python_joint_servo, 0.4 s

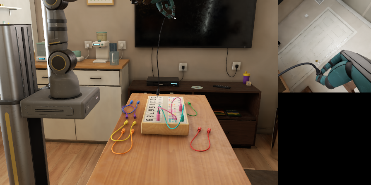R joints -1 -9 -5 99 43 31 -49, 535 46 496, 50 17 -85, 80 28 53, 1, tips 14 29 104, 13 48 105, 6 37 53. Torso joints 577. Base. Camera 508 -1112 465, -9 96 -26, 100 10 0
arm.servo_j([-0.020, -0.162, -0.094, 1.721, 0.758, 0.545, -0.851])
arm.gripper.move(0.001)
arm.move_thumb(0.014, 0.029, 0.104)
arm.move_index(0.013, 0.048, 0.105)
arm.move_middle(0.006, 0.037, 0.053)
torso.move(0.577)
base.move(0.000, 0.000, 0.000)

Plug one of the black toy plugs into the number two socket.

arm.servo_j([-0.027, -0.212, -0.143, 1.762, 0.825, 0.623, -0.948])
arm.gripper.move(0.000)
arm.move_thumb(0.017, 0.048, 0.096)
arm.move_index(0.017, 0.029, 0.097)
arm.move_middle(0.006, 0.038, 0.052)
